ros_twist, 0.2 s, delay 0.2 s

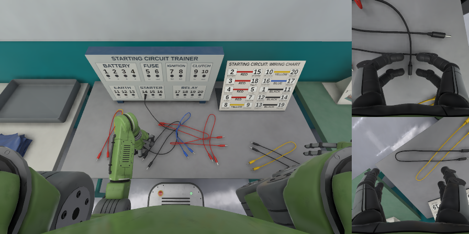R 252 -646 979, 6 -3 -100, 49 87 0, 126, tips 18 -74 147, 18 74 147, -18 74 147, -18 -74 147. L 338 157 848, -8 -15 -99, -88 47 0, 22, tips 19 18 131, 18 -20 130, -18 -20 131, -18 20 131. Base. Head 0 60. Camera 97 -2 1602, 50 0 -87, 0 -100 0

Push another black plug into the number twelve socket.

right_twist: {linear: {x: 0.003, y: 0.001, z: 0.000}, angular: {x: 0.00, y: 0.00, z: 0.00}}
right_gripper: {position: 0.126}
right_thumb: {thumb_x: 0.000, thumb_y: 0.000, thumb_z: 0.000}
right_index: {index_x: 0.000, index_y: 0.000, index_z: 0.000}
right_middle: {middle_x: 0.000, middle_y: 0.000, middle_z: 0.000}
right_ring: {ring_x: 0.000, ring_y: 0.000, ring_z: 0.000}
left_twist: {linear: {x: -0.001, y: -0.001, z: -0.039}, angular: {x: -0.06, y: 0.04, z: 0.01}}
left_gripper: {position: 0.013}
left_thumb: {thumb_x: 0.000, thumb_y: -0.014, thumb_z: -0.005}
left_index: {index_x: 0.000, index_y: 0.015, index_z: -0.008}
left_middle: {middle_x: 0.000, middle_y: 0.016, middle_z: -0.008}
left_ring: {ring_x: 0.000, ring_y: -0.016, ring_z: -0.008}
cmd_vel: {linear: {x: 0.000, y: 0.000}, angular: {z: 0.00}}
head: {pan: 0.00, tilt: 0.00}
